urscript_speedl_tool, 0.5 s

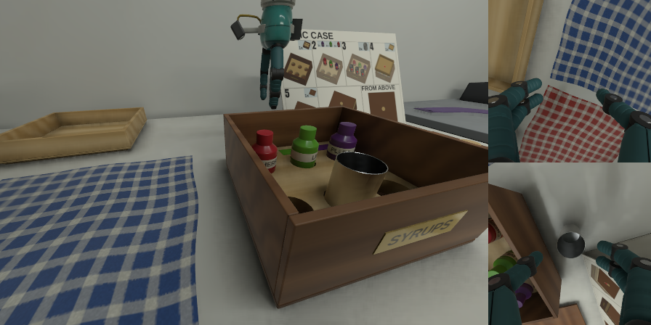R 58 65 404, 0 100 1, 0 -1 100, 73, tips 0 -46 146, 12 45 147, -12 45 146. L -402 56 224, 10 99 5, 57 -2 -82, 73, tips 0 45 145, 12 -45 147, -12 -45 146. Base. Head 0 30. Camera 987, 0 50 87, 100 0 0

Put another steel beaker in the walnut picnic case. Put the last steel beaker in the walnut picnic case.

speedl(in_tool([0.000, 0.000, 0.000, 0.00, 0.00, 0.00]), a=5) # right
rq_move(106) # right
set_thumb([0.000, 0.000, 0.000]) # right
set_index([0.000, 0.000, 0.000]) # right
set_middle([0.000, 0.000, 0.000]) # right
speedl(in_tool([-0.180, -0.155, -0.014, 0.02, -0.10, -0.15]), a=5) # left
rq_move(106) # left
set_thumb([0.000, 0.000, 0.000]) # left
set_index([0.000, 0.000, 0.000]) # left
set_middle([0.000, 0.000, 0.000]) # left
set_base([0.000, 0.000, 0.000])
set_head([0.00, 0.00])
